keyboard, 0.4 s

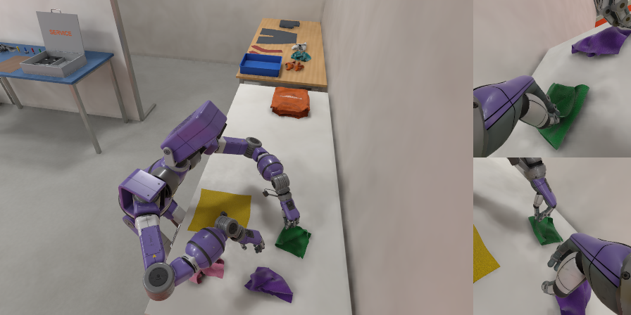R 78 1058 638, 0 100 0, 98 0 19, 30, tips 15 25 124, 21 69 125, 4 70 126, -13 70 122. L 264 1109 780, 5 99 -9, -46 10 88, 0, tips 16 -41 125, 22 -51 126, 3 -45 124, -13 -46 122. Base. Camera 1956, 1 66 75, 100 -2 0

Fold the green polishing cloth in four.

L> d1 r8 s4 i1 e1 j1
